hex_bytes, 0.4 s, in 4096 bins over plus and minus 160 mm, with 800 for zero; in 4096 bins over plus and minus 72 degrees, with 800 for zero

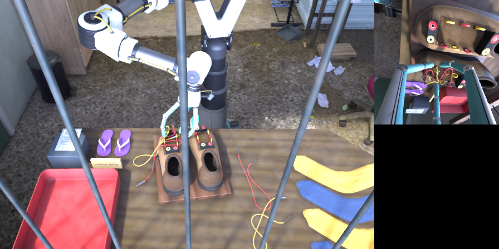R -45 929 844, -24 95 -18, -17 -23 -96, 48, tips 0 -15 199, 13 8 200, -52 30 200. Base. Camera 1835, -1 72 69, 100 2 0

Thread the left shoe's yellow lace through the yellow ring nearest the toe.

7C482C75880681C823B9F800800800800800800800800800800800800
